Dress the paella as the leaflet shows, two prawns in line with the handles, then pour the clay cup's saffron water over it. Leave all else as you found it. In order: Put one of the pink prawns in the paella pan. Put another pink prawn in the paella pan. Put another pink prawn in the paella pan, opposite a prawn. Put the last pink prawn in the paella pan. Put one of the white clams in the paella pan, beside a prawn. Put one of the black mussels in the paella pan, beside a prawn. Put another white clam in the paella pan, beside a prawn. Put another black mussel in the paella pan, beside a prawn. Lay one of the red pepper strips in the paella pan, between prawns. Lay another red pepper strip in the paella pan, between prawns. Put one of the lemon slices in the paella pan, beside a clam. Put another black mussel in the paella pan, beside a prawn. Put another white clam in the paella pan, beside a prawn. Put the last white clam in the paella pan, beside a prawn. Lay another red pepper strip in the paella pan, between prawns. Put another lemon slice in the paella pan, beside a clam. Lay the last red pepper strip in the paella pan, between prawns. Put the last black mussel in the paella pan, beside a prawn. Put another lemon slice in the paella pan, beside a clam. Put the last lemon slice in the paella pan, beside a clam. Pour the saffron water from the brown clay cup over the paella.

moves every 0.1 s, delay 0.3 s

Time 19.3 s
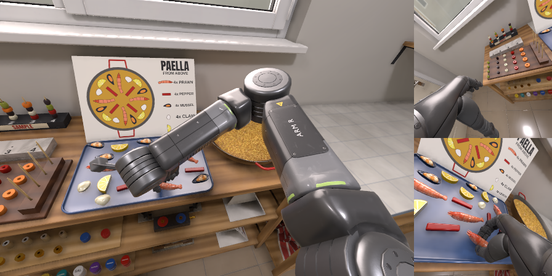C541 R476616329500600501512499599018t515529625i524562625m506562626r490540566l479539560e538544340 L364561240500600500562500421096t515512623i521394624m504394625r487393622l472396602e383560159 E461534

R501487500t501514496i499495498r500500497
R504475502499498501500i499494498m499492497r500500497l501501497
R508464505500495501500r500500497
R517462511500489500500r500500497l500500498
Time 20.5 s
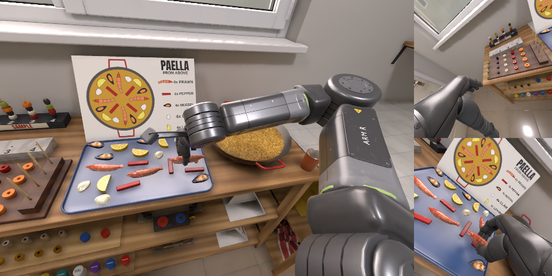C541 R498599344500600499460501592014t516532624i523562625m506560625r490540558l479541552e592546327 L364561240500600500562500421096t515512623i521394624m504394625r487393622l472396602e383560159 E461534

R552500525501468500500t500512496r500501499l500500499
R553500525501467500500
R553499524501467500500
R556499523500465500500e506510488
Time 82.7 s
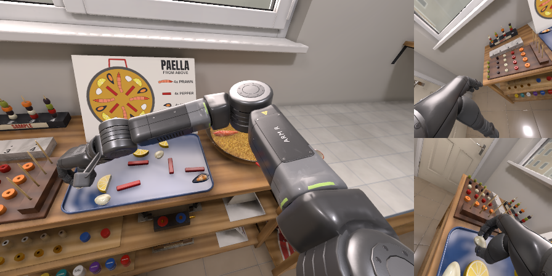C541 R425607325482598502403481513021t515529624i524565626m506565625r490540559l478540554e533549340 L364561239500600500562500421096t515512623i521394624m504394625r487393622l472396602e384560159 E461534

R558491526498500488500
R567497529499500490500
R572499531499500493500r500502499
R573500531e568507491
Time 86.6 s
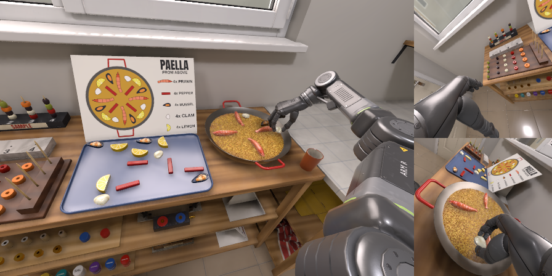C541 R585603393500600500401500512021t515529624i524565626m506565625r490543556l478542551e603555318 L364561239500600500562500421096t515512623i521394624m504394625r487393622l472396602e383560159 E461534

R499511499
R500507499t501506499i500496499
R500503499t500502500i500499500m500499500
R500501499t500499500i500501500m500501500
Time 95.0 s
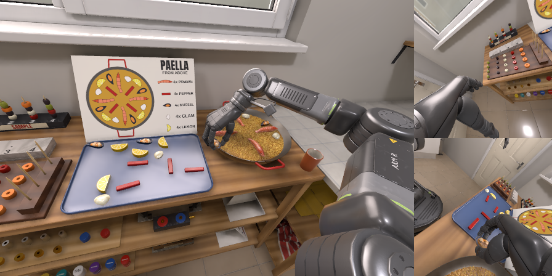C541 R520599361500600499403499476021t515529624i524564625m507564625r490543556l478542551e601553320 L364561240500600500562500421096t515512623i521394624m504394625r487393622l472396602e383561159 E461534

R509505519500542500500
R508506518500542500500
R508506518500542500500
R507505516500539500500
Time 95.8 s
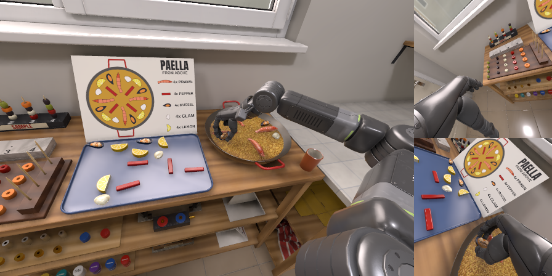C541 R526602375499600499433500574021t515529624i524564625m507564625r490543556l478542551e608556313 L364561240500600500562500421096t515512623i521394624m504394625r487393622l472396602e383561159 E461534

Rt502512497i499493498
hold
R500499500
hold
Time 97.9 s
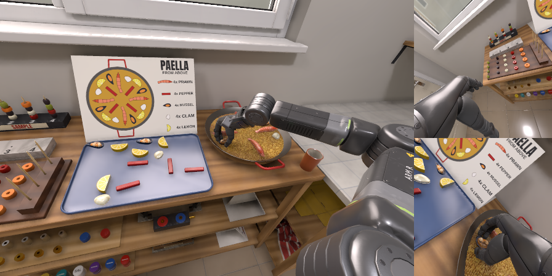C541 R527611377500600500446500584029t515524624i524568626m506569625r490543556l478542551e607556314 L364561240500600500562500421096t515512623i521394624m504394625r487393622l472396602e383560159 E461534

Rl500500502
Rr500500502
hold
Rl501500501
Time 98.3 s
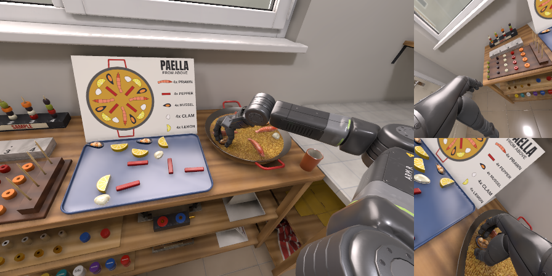C541 R527611377500600500446500584032t515524624i524570626m506570625r490541562l478540555e607556314 L364561240500600500562500421096t515512623i521394624m504394625r487393622l472396602e383560159 E461534

Rr500500501l501500501
Rr500500502
Rl500500501
R500495499l500499501
R500488499
R498478498i499500500l500499501
R495470497
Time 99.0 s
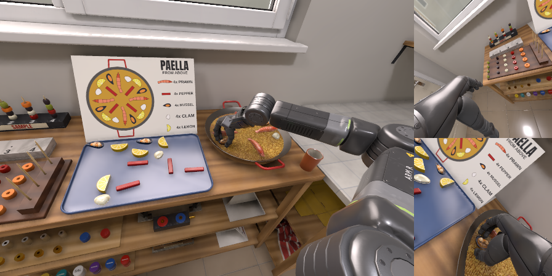C541 R527610377500600500446500584032t515524624i524570626m506570625r490540565l478540558e607556314 L364561240500600500562500421096t515512623i521394624m504394625r487393622l472396602e383560159 E461534

R487470491500501500500t500502500i500498500m500499500r500500501l501500501
R476479484t500507499i500495499m500497499r500500499l501500500
R464490476500502500500t500502500i500498500m500499500r500500501l501500501
R453496469500503500500t500506499i500497499m500497499r500500499l500500499
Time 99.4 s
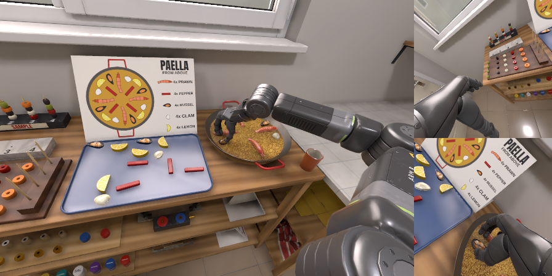C541 R525601376500600500446500584031t515524624i524570626m506570625r490540565l478539559e606555315 L364561240500600500562500421096t515512623i521394624m504394625r487393622l472396602e383561159 E461534

R446498464500504500500t500498500i500501500m500500501r500500501l500500501e468490528
R442499461500503500500e459488531
R442499461500503500500e450487532
R442499461499503500500e443489531
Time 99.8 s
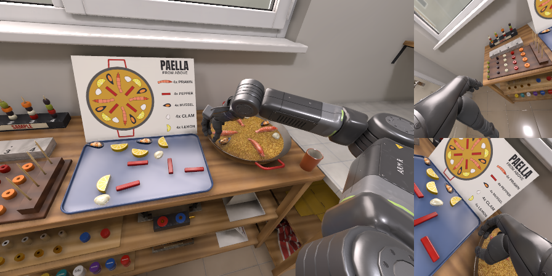C541 R508598365500600500449500586023t515529624i524566625m506567625r490540565l479539559e598553323 L364561240500600500562500421096t515512623i521394624m504394625r487393622l472396602e383561159 E461534

R443500461499504500500e438489528
R442502460500504501500e432490524
R443508460500503501500e429495519
R443517461500503500500e425500514
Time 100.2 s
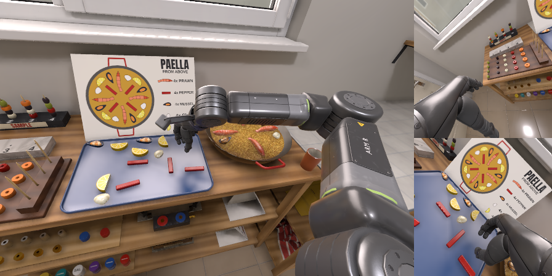C541 R486598350500600500453500588027t515526624i524568625m506568626r490540566l479539560e577548335 L364561239500600500562500421096t515512623i521394624m504394625r487393622l472396602e383560159 E461534

R447520464500503500500e426503507
R454518468500503500500
R465511475500502501500
R478505483
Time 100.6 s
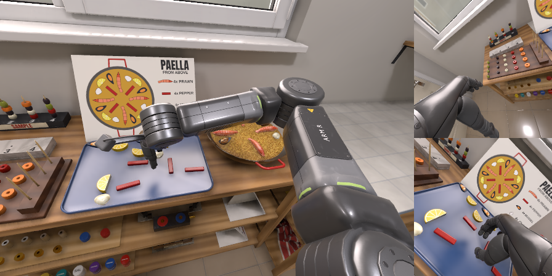C541 R464604336500600500457500590027t515526624i524568625m506568626r490540566l479539560e549547341 L364561240500600500562500421096t515512623i521394624m504394625r487393622l472396602e383560159 E461534

R488501491500501501500
hold
hold
hold
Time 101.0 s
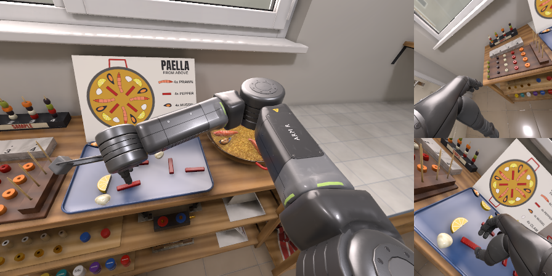C541 R453607328500600500459500591027t515526624i524568625m506568626r490540566l479539560e535549340 L364561240500600500562500421096t515512623i521394624m504394625r487393622l472396602e383560159 E461534

hold
hold
R502499500
R502499501
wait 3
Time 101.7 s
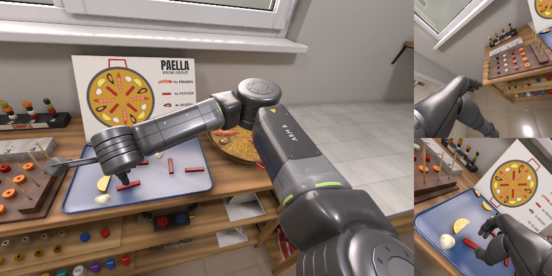C541 R453607328500600500460500591027t515526624i524568625m506568626r490540566l479539560e535549340 L364561240500600500562500421096t515512623i521394624m504394625r487393622l472396602e383560159 E461534

R502505499500501500500
R503512498500502499500
R503519498
R502520499t500502500i500498500m500496499
R502516500t500504500i500496500m500494499e498506500
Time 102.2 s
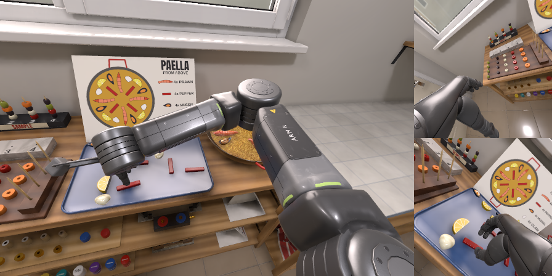C541 R453610328500600500461500592027t515526624i524568625m506568626r490540566l479539560e534551340 L364561240500600500562500421096t515512623i521394624m504394625r487393622l472396602e383560159 E461534

R501510500i500496500m500495500
R501503500t500503500i500496500m500496500
Rt500503500i500496500m500496500
Rt500503500i500496500m500495500
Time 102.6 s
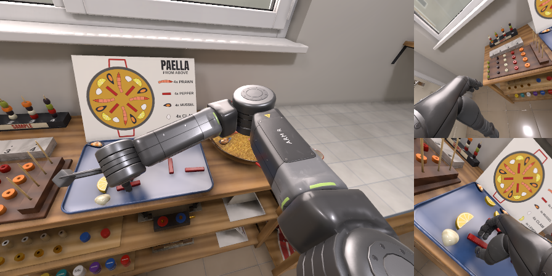C541 R454616328501600500461500592020t515529624i524564625m506563625r490540566l479539560e533553340 L364561239500600500562500421096t515512623i521394624m504394625r487393622l472396602e383560159 E461534

Rt500503500i500495500m500495500
Rt500499500i500495500m499500500
Rt499500500i500499500m500499500
Rt500506499i499499499m500497499r500500499l500500499
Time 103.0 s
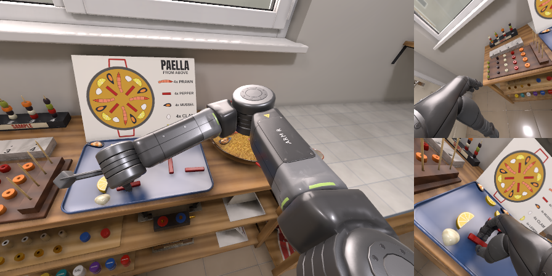C541 R454616328501600500461500592013t515531624i524560625m506559626r490540566l479539560e533553340 L364561239500600500562500421096t515512623i521394624m504394625r487393622l472396602e383560159 E461534

Rt501512497i499497499m500494498r500500497l500500497
Rt502514496i499495498m500494497l501500497
R501495500r500500497
R501487500i499493498m499493497r500500497l501501498
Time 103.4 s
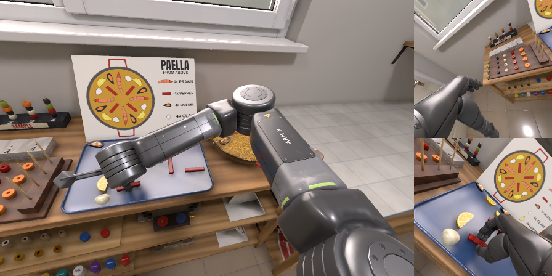C541 R454616328501600500461500592012t515532624i523559625m506558626r490540565l479539558e533553340 L364561240500600500562500421096t515512623i521394624m504394625r487393622l472396602e383560159 E461534

R504474501501500501500l500500498
R508463504r500500497l500500498
R517461511500498500500t501513496l500500498
R527466520500496500500r500501497l500501498e541483502
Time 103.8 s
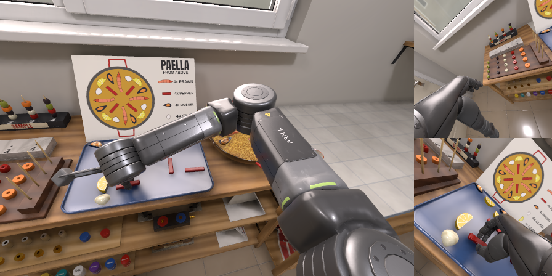C541 R454612328500600500461500592010t516533624i524558625m506557625r490540561l479540555e534551340 L364561239500600500562500421096t515512623i521394624m504394625r487393622l472396602e383560159 E461534

R540477530500493500500e558489500
R550488538500492500500e571497496
R557497542499491500500r500501498l500501498
R559499544499491500500
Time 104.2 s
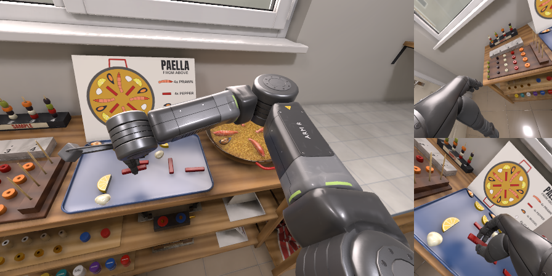C541 R461600333500600501458499591010t515533624i524558626m506557625r490541559l479540553e542546341 L364561240500600500562500421096t515512623i521394624m504394625r487393622l472396602e383560159 E461534

R559500544500490500500
R559499545500490500500r499501499
R559500544500490500500
R560499545500491500500
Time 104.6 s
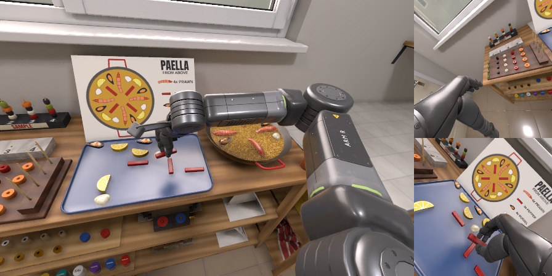C541 R485599351500600500446500584010t515533624i524558626m506557625r490542556l478541551e578549335 L364561240500600500562500421096t515512623i521394624m504394625r487393622l472396602e383560159 E461534

R560499545501491500500
R560499545501490500500
R559499545501490500500
R559499545500490500500
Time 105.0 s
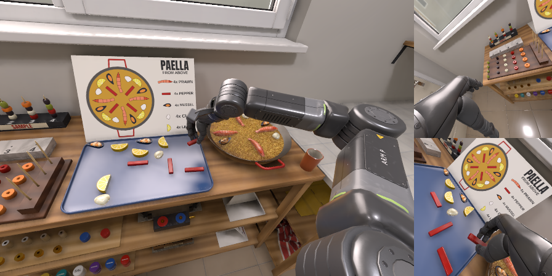C541 R507599368500600500436500577010t515533624i524558626m506557625r490542556l478541551e597554323 L364561240500600500562500421096t515512623i521394624m504394625r487393622l472396602e383560159 E461534

R559500545500490500500
R559499544501490500500
R559500544501490499500
R559500544501490499500
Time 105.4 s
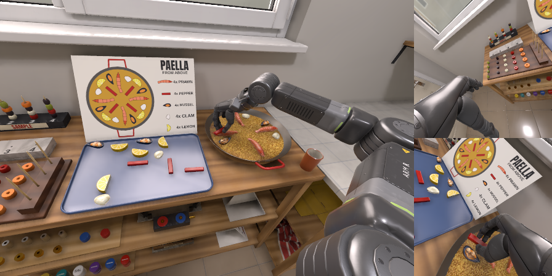C541 R530599386499600500427500568010t515533624i524558626m506557625r490542556l478541551e605555317 L364561240500600500562500421096t515512623i521394624m504394625r487393622l472396602e383560159 E461534

R553504541500491500500t500512496r500501500e485496515
R547510536501492500500e481495519
R536511528501494500500
R525509518501496499500
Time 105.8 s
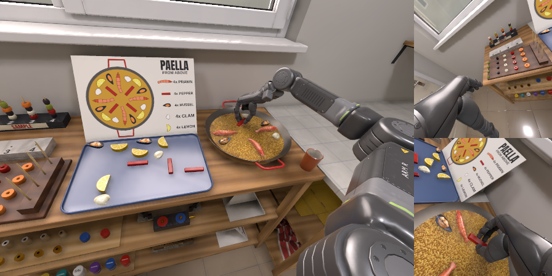C541 R550599401499600500419500559010t515533624i524558626m506557625r490542556l478541551e603555318 L364561240500600500562500421096t515512623i521394624m504394625r487393622l472396602e383561159 E461534

R514503510
R506499504501499499500
hold
hold
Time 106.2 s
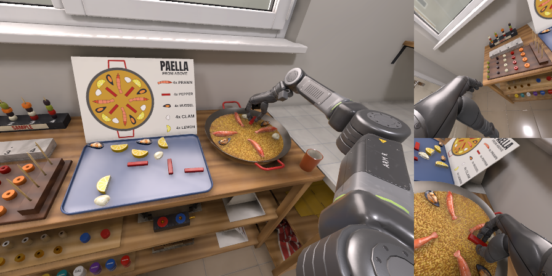C541 R563604411499600500415499553010t515533624i524558625m506557625r490543556l478541551e595555325 L363562240500600500562500421096t515512623i521394624m504394625r487393622l472396602e383561158 E461534

R500499499
hold
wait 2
R499499498
hold
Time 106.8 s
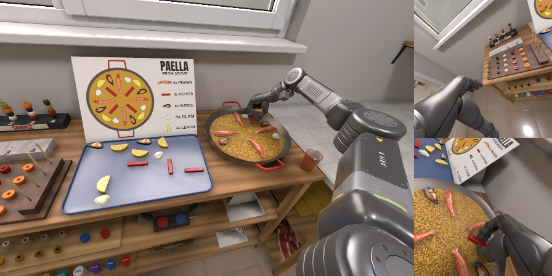C541 R563604411500600501415499552010t515533624i524558625m506557625r490543556l478541551e595555325 L363561240500600500562500421096t515512623i521394624m504394625r487393622l472396602e383561159 E461534

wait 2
R499504499499500500500
R499510500499499500500
R499515500
R499515500
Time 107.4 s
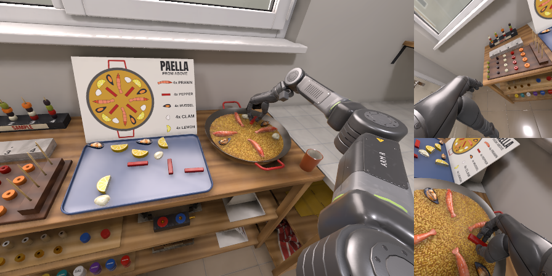C541 R563604411500600500415499553010t515533624i524558625m506557625r490543556l478541551e595555325 L363561240500600500562500421096t515512623i521394624m504394625r487393622l472396602e383561159 E461534

R499511499
R500506499t501510497i499495498m500495498
R500503499t500503499i500498499m500498499
R500501499t500499500i500501500m500501500
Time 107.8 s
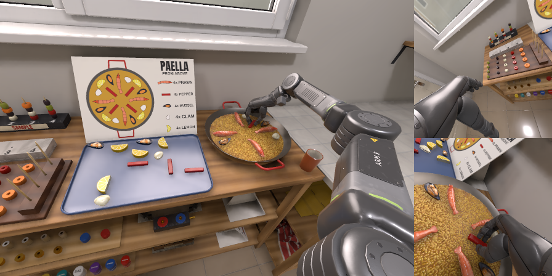C541 R563610411500600500414500552010t515533624i524558625m506557625r490543556l478541551e594556326 L363561240500600500562500421096t515512623i521394624m504394625r487393622l472396602e383561158 E461534

Rt500499500i500502500
Rt500499500i500502500m500502500
Rt500498500i500503500m500503500
Rt500495500i500506500m500507500r500499501l500499501
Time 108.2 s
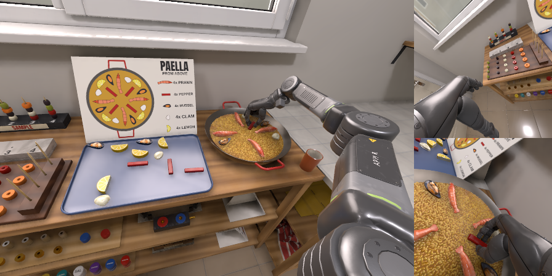C541 R563612411500600500414500552014t515530624i524559625m506559626r490543556l478541551e594557326 L363561240500600500562500421096t515512623i521394624m504394625r487393622l472396602e383561159 E461534

Rt500496500i500506500r500500503l501498503
Rt500499500r500498506l501498505
Rr500499503
R500494499r500497504
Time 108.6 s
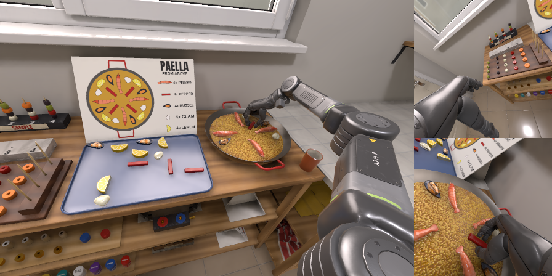C541 R563612411500600500414500552024t514527624i524565625m506565625r490542557l478540552e594557326 L363561240500600500562500421096t515512623i521394624m504394625r487393622l472396602e383561159 E461534

R500487499r500498503l500500502
R498477498r500499503
R495469495500499500500r500500502l500500502
R487469489500497499500t500499500i500501500m500502500
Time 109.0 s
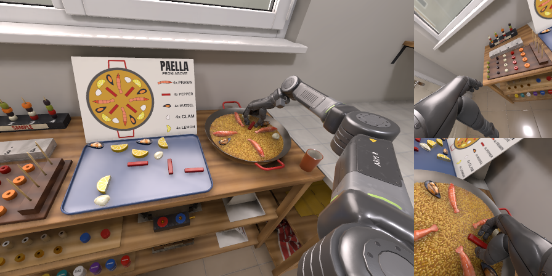C541 R563610411500600500414500552024t515527624i524566625m506566626r490539563l479539556e594556325 L363561240500600500562500421096t515512623i521394624m504394625r487393622l472396602e383561159 E461534

R478478481500494499500r500501502l501500502
R465489473500490500500i500501500
R455496465500487500500
R449499460500486500500
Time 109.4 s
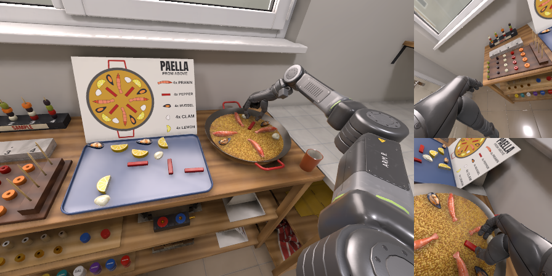C541 R558600408500600500413501549026t514527624i524567625m506568626r490540565l479539559e596554324 L363561240500600500562500421096t515512623i521394624m504394625r487393622l472396602e383561159 E461534

R445499457500485500500
R445498456499485501500
R444499456499485501500e496497504
R444499456499485501500e492494508
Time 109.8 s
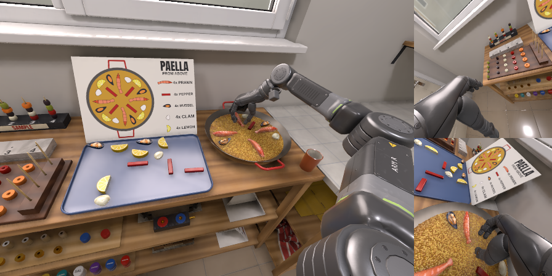C541 R540599394501600500405501532027t514526624i524568625m506568626r490540566l479539560e600555321 L363562240500600500562500421096t515512623i521394624m504394625r487393622l472396602e383561159 E461534

R444499456500484500500
R445500456500484500500
R444500457500485500500
R445506457499485501500
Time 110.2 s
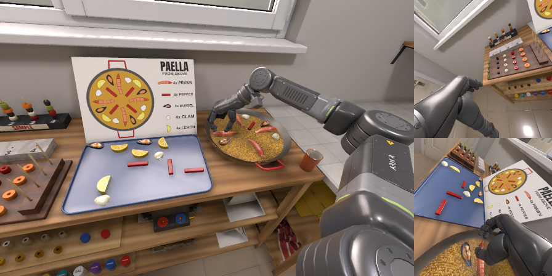C541 R518599377501600500401501512027t514526624i524568625m506568626r490540566l479539560e597553323 L364561240500600500562500421096t515512623i521394624m504394625r487393622l472396602e383561159 E461534

R445515457499485501500
R450521460500486501500e470499517
R455520464500488500500
R466513473500490501500
